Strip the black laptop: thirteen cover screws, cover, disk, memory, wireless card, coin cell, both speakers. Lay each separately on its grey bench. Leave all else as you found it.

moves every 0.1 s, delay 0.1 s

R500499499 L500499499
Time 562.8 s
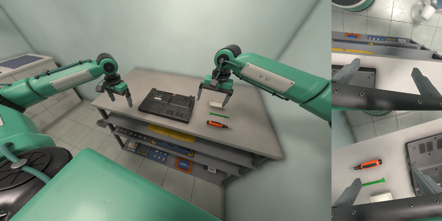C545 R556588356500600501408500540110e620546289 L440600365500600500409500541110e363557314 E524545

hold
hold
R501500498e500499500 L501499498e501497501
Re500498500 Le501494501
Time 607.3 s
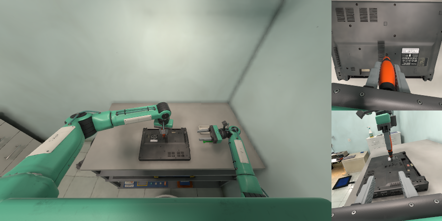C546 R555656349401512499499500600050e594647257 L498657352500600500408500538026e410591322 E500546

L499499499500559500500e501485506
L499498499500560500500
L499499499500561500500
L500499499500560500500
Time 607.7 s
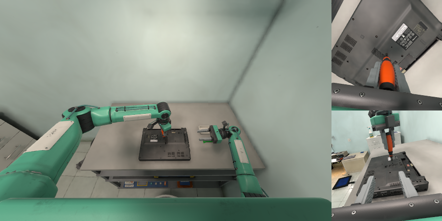C546 R555657349401512499499499600050e594647257 L497657352500600500472500596026e410586324 E500546

L500499499500560500500e502487505
L500498499500560500500
L499499499500559500500
L499499499500559500500e501489503
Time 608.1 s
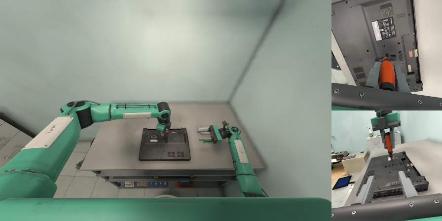C546 R555656349401512499499500600050e594647257 L498657352500600500558500582026e411580326 E500546

L500499499500560499500
L500499499500560499500
L500499499500561500500e505490504
L500499499501560500500
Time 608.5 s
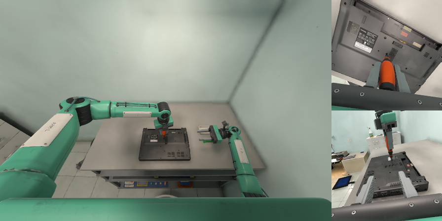C546 R555657349401512499499500600050e594647257 L498658352500600499600500506026e412576327 E500546

L500498499500560500500
L499499498500561500500e504491503
L499499499500555500500
L499503499500535500500
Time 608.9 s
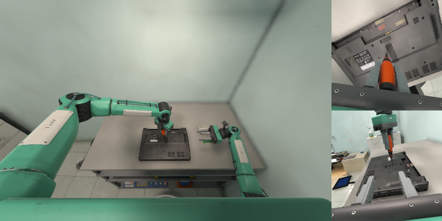C546 R555657349401512499499500600050e594647257 L498657352500600500568500427026e413572328 E500546

L499505499500509499500
L499504499500477499500
L499504499500453500500e500509498
L499504499500441500500e500510498
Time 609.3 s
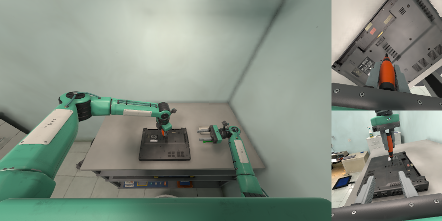C546 R555657349401512499499499600050e594647258 L498658352500600500570500428026e412574328 E500546

L499504499500438500500e499512497
L498504499500438500500e497514496
L498504499500438500500e497513496
L498504499500438500500e498513496
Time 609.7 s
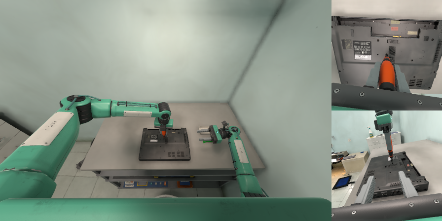C546 R555657349401512499499499600050e594647258 L498658352500600500600500509026e411577327 E500546

L499504498500438500500e499514496
L499504498500439500500e499514496
L499504498500438500500e498515495
L499504499500438499500e499515495
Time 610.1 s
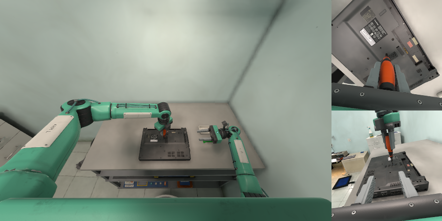C546 R555657349401512499499499600050e594647258 L498658352500600500555500583026e411582326 E500546

L499504498500438500500e499515495
L499504498500438499500e499516494
L499504498500439499500e499518493
L499504499499439499500e501517494
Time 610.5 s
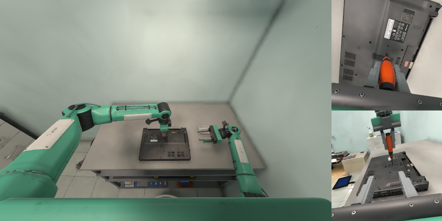C546 R555657349401512499499499600050e594647258 L498658352500600500470499595026e410588324 E500546

L499504499500438499500
L499504498500438500500
L499504498500438500500
L499504499500438499500e501518492
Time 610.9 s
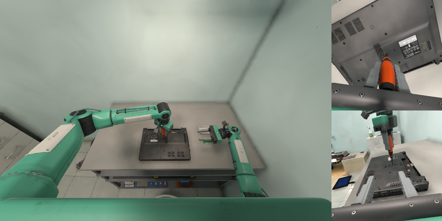C546 R555657349401512499499499600050e594647258 L498658352500600500407500536026e410594321 E500546

L499504499500438499500e501517492
L499504499500438499500e502519491
L499504499500438500500e503520490
L499504499500438500500e504520490
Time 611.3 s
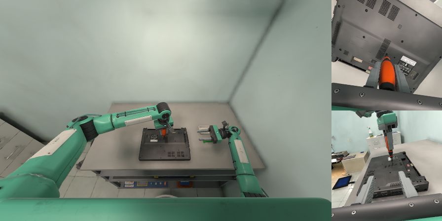C546 R555657349401512499499499600050e594647258 L498658352500600500414500449026e411601318 E500546

L499504499500438500500e505521489
L499504499501439500500e506521489
L499503499501443500500e506520489
L499500499500462500500
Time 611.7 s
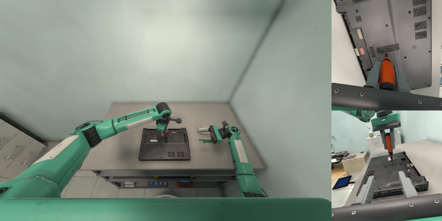C546 R555657349401512499499499600050e594647258 L498658352500600500485500401026e413609314 E500546

L499498499
L499497499
L499497498
hold
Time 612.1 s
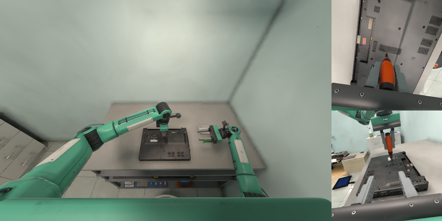C546 R555657349401512499499500600050e594647257 L498657352500600500507500400026e414610313 E500546

hold
L499499500500524500500
L499499500500549500500e495483510
L499499499500559500500
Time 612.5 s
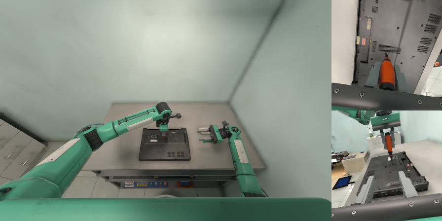C546 R555657349401512499499500600050e594647257 L498657352500600500483500402026e413607315 E500546

L499499498500559499500
L499499498500561499500e496481509
L499499499500560500500
L499498500500560500500
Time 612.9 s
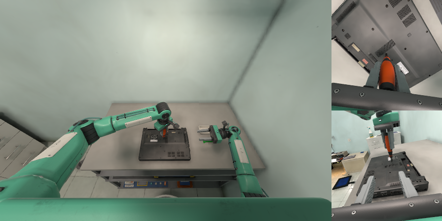C546 R555657349401512499499499600050e594647257 L498657352500600500412500452026e411599318 E500546

L499499499500560500500e499483508
L499499499500560500500
L499499499500559500500
L499499499500560500500e500484507
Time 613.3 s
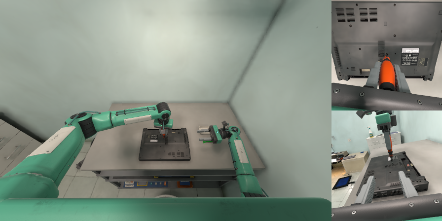C546 R555657349401512499499499600050e594647257 L498657352500600500407500538026e410593321 E500546

L499498500500560500500
L499499500500560500500
L499499499500561500500
L500499499500560500500e503486506
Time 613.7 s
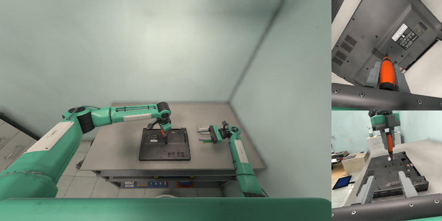C546 R555657349401512499499500600050e594647257 L497657352500600500472500596026e410586324 E500546

L500499499500559500500
L500499499500560500500
L499499499500560500500e502488504
L500498499500560499500
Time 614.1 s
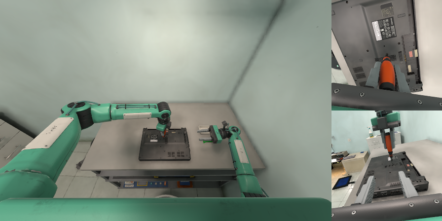C546 R555657349401512499499500600050e594647257 L498657352500600499557501582026e411581326 E500546

L500498499500560499500
L500499499501560500500e502490503
L499499499501560500500
L500499498500559500500
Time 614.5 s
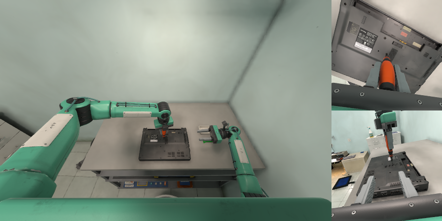C546 R555657349401512499499500600050e594647257 L498657352500600500600500506026e411576327 E500546

L500499499500560500500e503490503
L499499499500561500500
L499499499500556500500
L499502498500535500500
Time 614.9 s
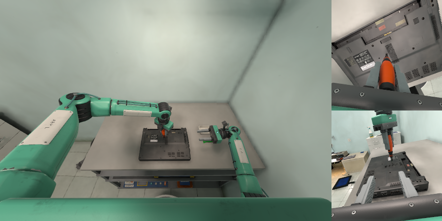C546 R555657349401512499499500600050e594647257 L498657352500600500568500427026e412573328 E500546

L499505499500509500500
L499504499500477500500e500505499
L499504499500453500500e499509498
L499504500500441500500e498511497
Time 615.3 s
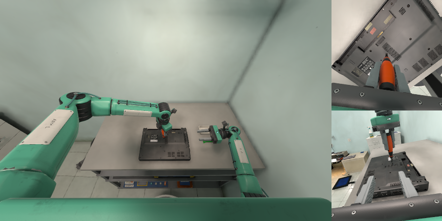C546 R555657349401512499499499600050e594647258 L498658352500600500570500429026e412574328 E500546

L499504500500438499500e499512497
L498504499500439499500e498512497
L499504499500439500500
L499504499500439500500
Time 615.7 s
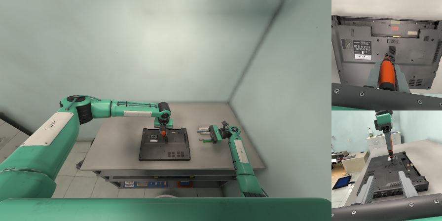C546 R555657349401512499499499600050e594647258 L498658353500600500600500509026e411578327 E500546

L499504499500438500500
L498504498500438500500e497513495
L498504498500438500500e499512496
L499504498500438500500
